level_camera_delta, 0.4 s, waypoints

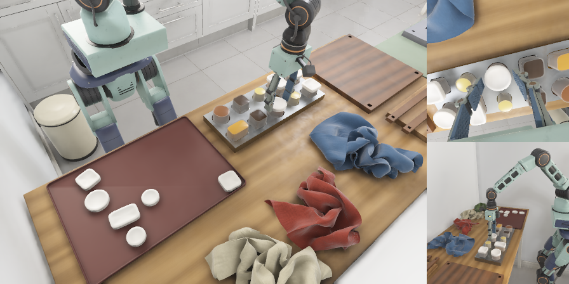R 213 595 641, 0 100 0, -79 0 -61, 68. Base. Camera 669, 2 78 62, 100 -2 0

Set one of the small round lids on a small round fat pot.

R476469480500503501500
